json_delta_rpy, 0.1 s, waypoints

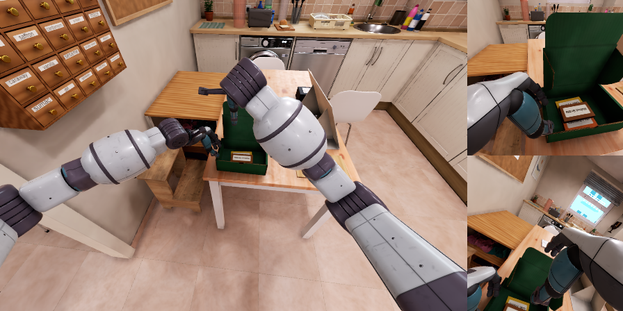R 768 36 1066, 30 4 -95, 95 -5 30, 100, tips 21 -2 153, 30 118 155, 6 118 154. L 755 124 846, -1 -50 -87, -100 -6 5, 40, tips 21 -28 153, 29 -88 154, 5 -89 154. Base. Head 4 48. Camera 201 6 1425, 67 5 -74, 7 -100 0

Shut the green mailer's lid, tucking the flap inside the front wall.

{"right": {"position": {"x": 48.4, "y": -4.2, "z": 23.0}, "rotation": {"roll": 2.0, "pitch": 0.1, "yaw": 0.7}, "thumb": {"thumb_x": 0.3, "thumb_y": 0.7, "thumb_z": -0.5}, "index": {"index_x": 0.0, "index_y": -0.2, "index_z": -0.2}, "middle": {"middle_x": 0.0, "middle_y": 0.2, "middle_z": 0.0}}, "left": {"position": {"x": 0.1, "y": -1.0, "z": -5.0}, "grip": 0.33, "thumb": {"thumb_x": -0.3, "thumb_y": 0.1, "thumb_z": 0.1}, "index": {"index_x": -0.5, "index_y": 0.1, "index_z": -0.1}, "middle": {"middle_x": 0.7, "middle_y": 0.3, "middle_z": 0.0}}, "base": {"forward": -0.1, "left": -0.2, "turn_left": -0.1}, "head": {"pan": 0.1, "tilt": 0.0}}
